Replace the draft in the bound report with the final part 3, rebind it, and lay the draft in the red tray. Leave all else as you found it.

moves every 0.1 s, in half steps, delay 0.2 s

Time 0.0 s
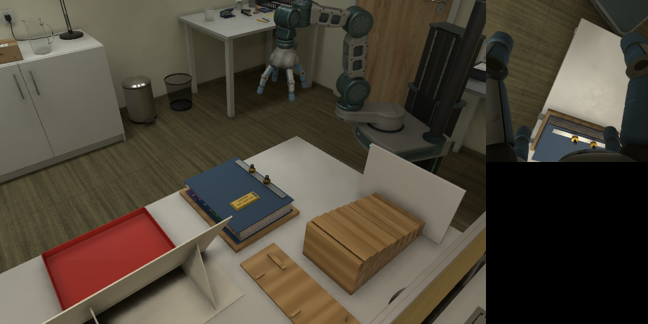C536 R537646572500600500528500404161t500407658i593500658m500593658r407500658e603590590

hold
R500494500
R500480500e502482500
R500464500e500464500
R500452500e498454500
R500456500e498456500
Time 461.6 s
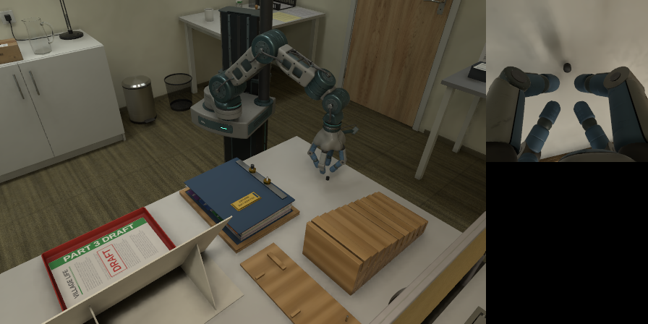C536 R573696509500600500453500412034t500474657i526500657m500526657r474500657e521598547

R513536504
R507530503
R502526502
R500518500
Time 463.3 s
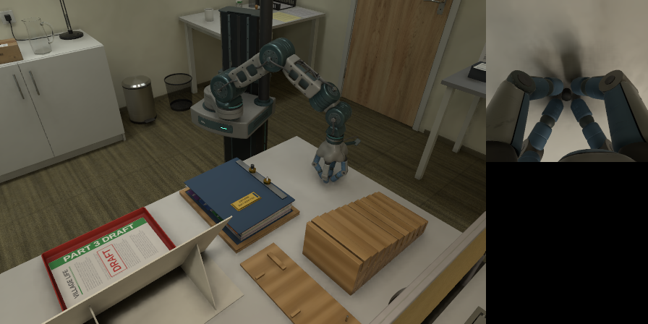C536 R577708509500600500453500412020t500481657i520500657m500520657r480500657e527605545

Rt500504500i496500500m500496500r504500500
Rt500504500i496500500m500496500r504500500
Rt500502500i496500500m500498500r504500500
Ri497500499m500497499r503500499
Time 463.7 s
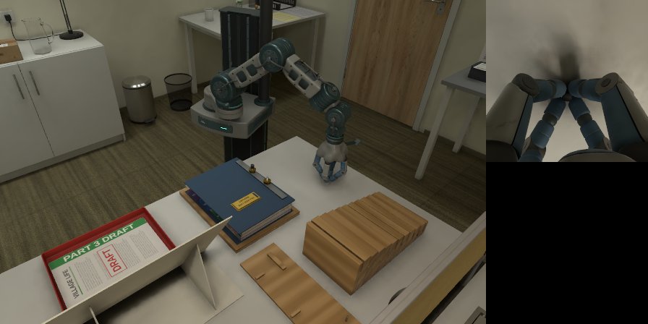C536 R577708509500600500453500412012t500485657i515500657m500516657r484500657e527605545

Rt500506497i491500495m500490495r509500495
Rt500510494i484500491m500484491r516500491
Rt500511494i483500490m500482490r517500490
Rt500510494m500483490
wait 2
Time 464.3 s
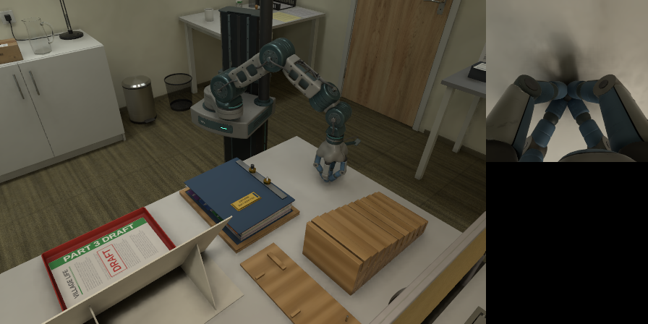C536 R577708509500600500453500412008t500488656i513500657m500514657r487500657e527605545

R500496500m500484491
R498492500
R496484499
R491476496
R476466490
R458460484
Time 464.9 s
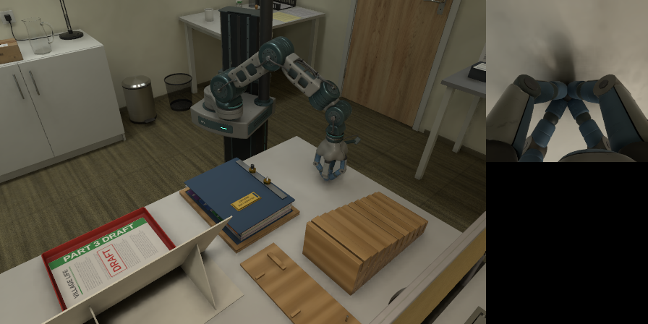C536 R577706509500600500453500412008t500488656i513500657m500514657r487500657e526604545

R438454473
R422452466
R412452464
R409452463
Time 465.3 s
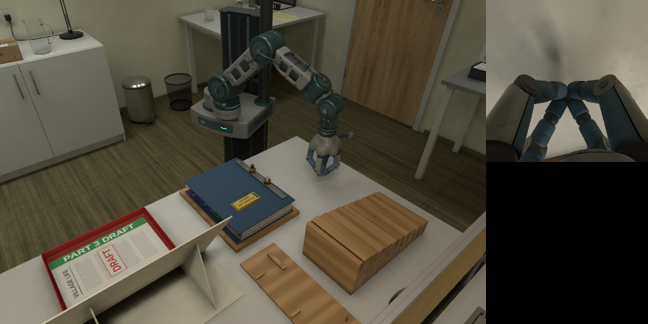C536 R567697505500600500453500412008t500488656i513500657m500514657r487500657e519599545

R407454461
R407458461
R407460461
R405462461
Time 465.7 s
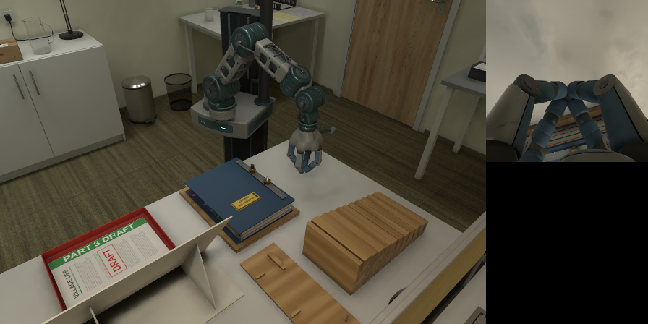C536 R548688497501600500453500412008t500488656i513500657m500514657r487500657e504592545

R405466459
R405474459
R414484464
R425492470
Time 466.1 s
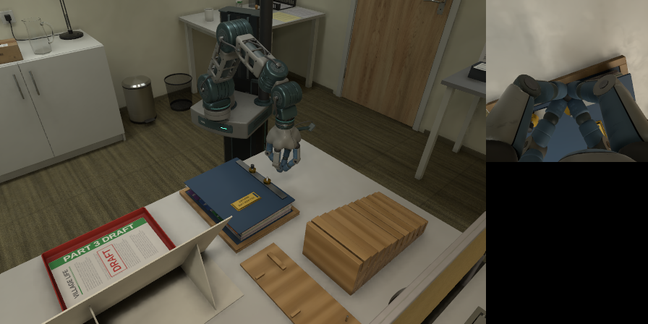C536 R528680489500600500453500412008t500488656i513500657m500514657r487500657e491589544

R445496478
R464500484
R484500493
hold
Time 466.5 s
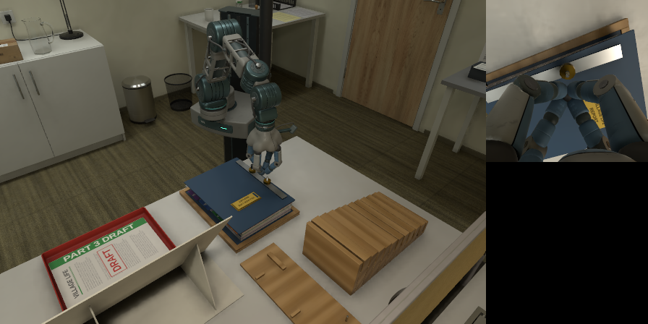C536 R514678483500600500453500412008t500488656i513500657m500514657r487500657e483588543

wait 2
R500500500
hold
R504502501
R511504504
R520506506
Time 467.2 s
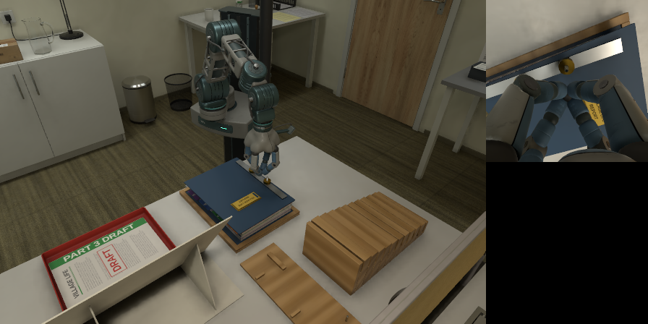C536 R513679482500600500453500412008t500488656i513500657m500514657r487500657e482588543

R524508506
R521510504
R515512503
R509512502
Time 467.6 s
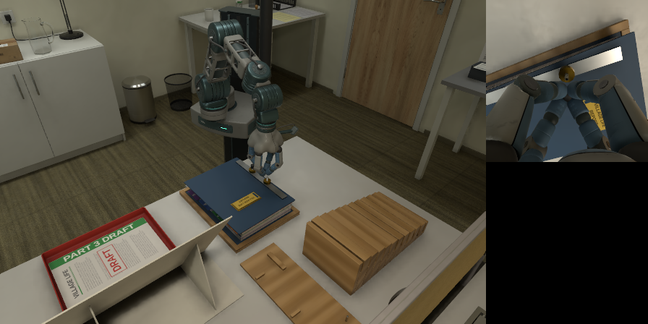C536 R516680483500600500453500412008t500488656i513500657m500514657r487500657e484588542

R503512504
R500510502
R498506500
hold
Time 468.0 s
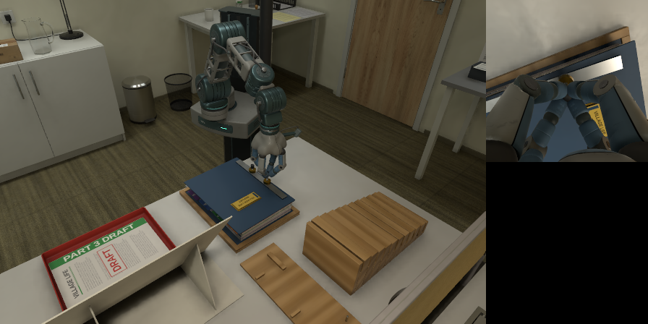C536 R518682484500600500453500412008t500488656i513500657m500514657r487500657e486589542

hold
R500500500
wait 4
R500502502
R500504502
R500506500
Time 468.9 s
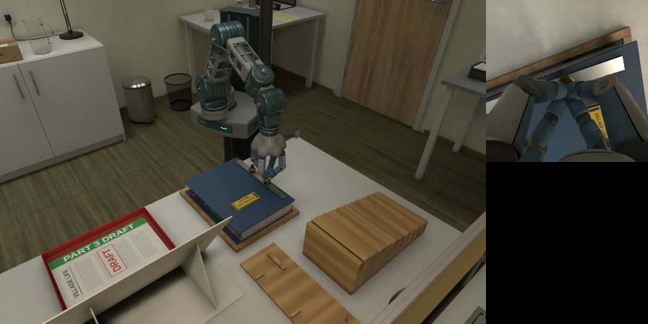C536 R518683484500600500453500412008t500488656i513500657m500514657r487500657e486589541

R500506500
R500506500t500509495i484500490
R500508500
R500510500
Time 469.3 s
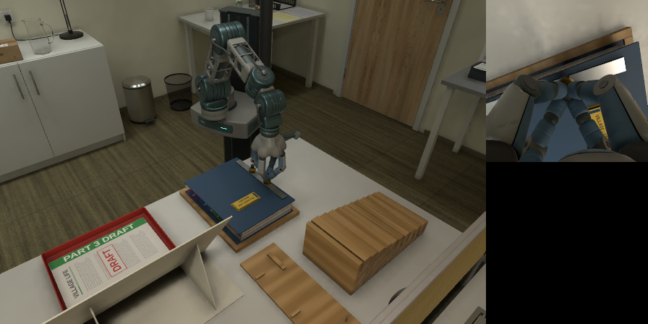C536 R518684484500600500453500412008t500488656i513500657m500514657r487500657e486589541

R500510500
hold
R500504498
hold
